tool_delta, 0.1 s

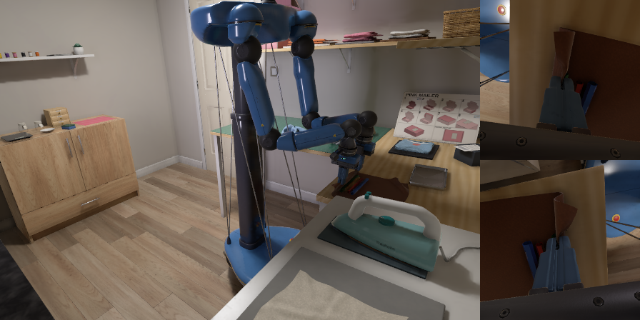R 392 523 1065, -6 100 6, -76 -9 64, 2. L 511 523 1197, -7 100 5, 76 8 -64, 2. Base. Camera 1380, -2 36 93, 100 6 0

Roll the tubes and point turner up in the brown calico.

R500487500499500500498 L500513500501500500498 B500500500
